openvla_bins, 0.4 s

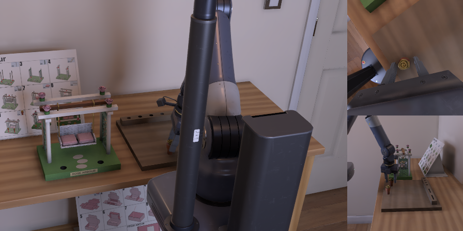R -6 99 1795, -31 84 44, -11 -49 86, 47. Base. Camera 1021, 8 -87 -49

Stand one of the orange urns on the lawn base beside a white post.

127 130 130 128 128 128 57 128 128 128
